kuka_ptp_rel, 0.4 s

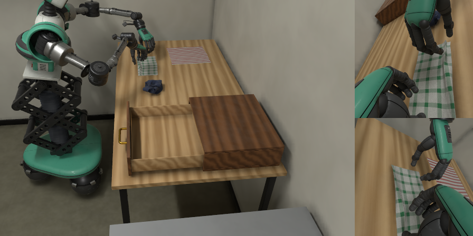R joints 74 36 -66 106 64 -66 12, 516 3 72, 1 2 -100, 60 80 2, 37, tips 15 20 125, 21 73 126, 4 73 125, -12 74 122, -28 75 110. L joints 88 49 -79 89 99 -57 -29, 583 137 72, 0 -1 -100, -45 89 -1, 37, tips 15 -21 124, 21 -73 125, 4 -73 125, -13 -74 122, -28 -76 110. Torso joints 191. Base. Camera 362 -1811 967, 18 79 -59, 98 -21 2

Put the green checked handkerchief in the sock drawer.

R: PTP_REL {A1 1.79, A2 -5.10, A3 0.63, A4 -10.41, A5 12.49, A6 -1.13, A7 -23.00}
R: GRIP(37.5)
L: PTP_REL {A1 0.12, A2 -11.98, A3 3.04, A4 -18.71, A5 7.57, A6 -10.82, A7 -22.59}
